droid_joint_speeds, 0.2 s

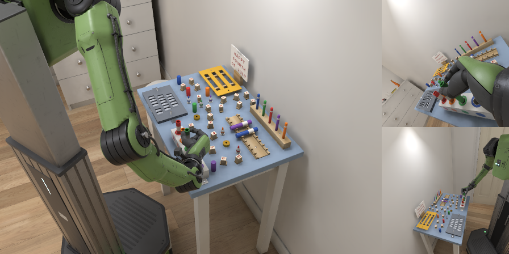R joints -46 39 77 56 108, 215 -314 126, 44 87 -20, 89 -45 1, 5, tips 16 33 124, 16 60 125, 7 45 63, -10 43 56. Torso joints 837. Base. Camera -436 -815 927, 58 44 -69, 57 -82 -4

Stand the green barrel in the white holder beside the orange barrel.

[0.03, -0.05, -0.05, 0.02, -0.02, 1.00, 0.000, 0.000, 0.000, 0.000, 0.000, 0.000, 0.000, 0.000, 0.000, 0.000, 0.000, 0.000, 0.000, 0.000, 0.000, 0.00]
